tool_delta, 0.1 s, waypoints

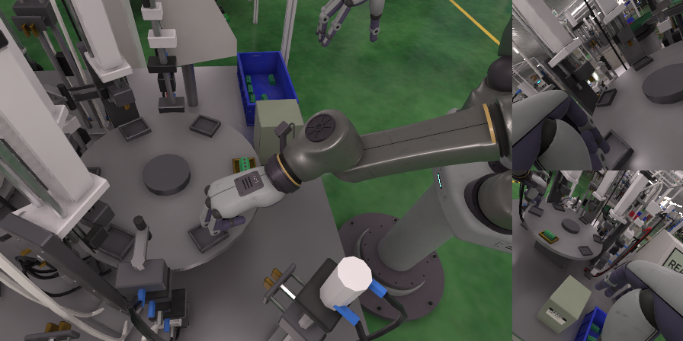R 242 367 687, 0 100 0, -99 0 -17, 106, tips 16 -12 136, 28 115 137, 5 116 138, -18 116 134. L -39 499 260, -23 97 -8, 92 25 32, 0, tips 24 -47 89, 23 -53 137, 5 -36 98, -11 -31 88. Camera 741, 4 80 60, 100 -5 0

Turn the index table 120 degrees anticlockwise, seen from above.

R500500500 L502492523501500500500t499499500i500501499m500500500r500500500
